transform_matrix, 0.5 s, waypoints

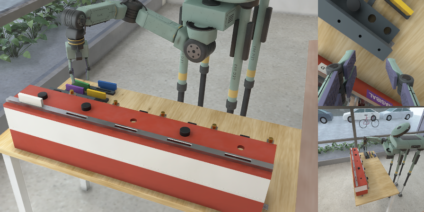R 622 -336 948, 0 0 -100, -75 66 -1, 46. Base. Camera 1514 627 1679, -69 -45 -56, -55 83 2
matrix: -0.659 -0.752 0.004 0.622 -0.752 0.659 -0.005 -0.336 0.001 -0.006 -1.000 0.948; gripper: 0.046
base: 0.000 0.000 0.000

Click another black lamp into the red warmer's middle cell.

matrix: -0.947 -0.320 0.000 0.583 -0.320 0.947 0.001 -0.430 -0.001 0.001 -1.000 0.867
